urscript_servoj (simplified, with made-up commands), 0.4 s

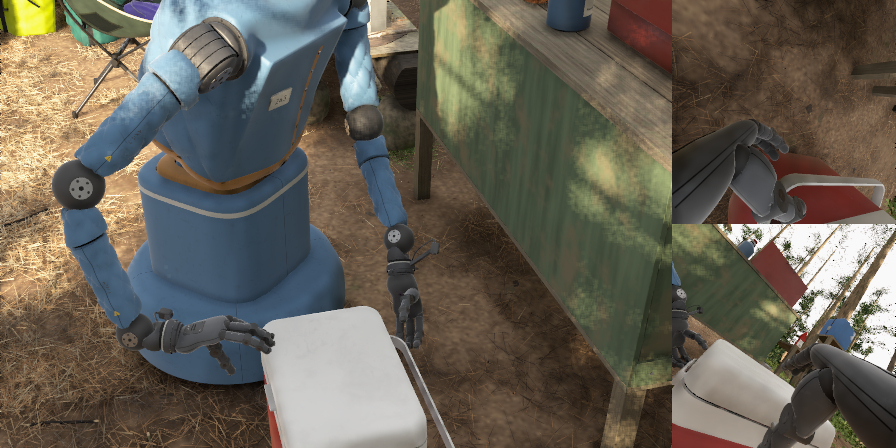R joints -11 54 -24 74 28 63 12, 379 -421 350, 65 33 -68, 62 30 73, 96, tips 16 -13 122, 29 101 125, 6 107 125, -18 107 121. L joints 36 -1 -44 48 62 -15 95, 547 -73 232, 37 -92 -11, -19 -20 96, 65, tips 17 -6 123, 27 -87 125, 6 -88 125, -16 -88 121. Torso joints 23. Camera 1216 -1414 1458, -45 71 -54, 85 53 -2
right: servoj([-0.1915, 0.9490, -0.4137, 1.2933, 0.4897, 1.0923, 0.2115])
right: rq_move(0)
right: set_thumb([0.016, -0.013, 0.122])
right: set_index([0.029, 0.101, 0.125])
right: set_middle([0.006, 0.107, 0.125])
right: set_ring([-0.018, 0.107, 0.121])
left: servoj([0.6317, -0.0215, -0.7695, 0.8301, 1.0886, -0.2598, 1.6539])
left: rq_move(82)
left: set_thumb([0.017, -0.006, 0.123])
left: set_index([0.027, -0.087, 0.125])
left: set_middle([0.006, -0.088, 0.125])
left: set_ring([-0.016, -0.088, 0.121])
set_torso([0.023])

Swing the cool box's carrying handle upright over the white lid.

right: servoj([-0.3133, 1.0176, -0.3571, 1.3363, 0.5414, 1.1512, 0.2040])
right: set_index([0.029, 0.106, 0.123])
right: set_middle([0.006, 0.107, 0.124])
right: set_ring([-0.018, 0.108, 0.121])
left: servoj([0.7402, -0.0721, -0.9224, 0.7113, 1.1306, -0.1942, 1.7560])
left: rq_move(83)
left: set_index([0.027, -0.087, 0.124])
left: set_ring([-0.016, -0.087, 0.121])
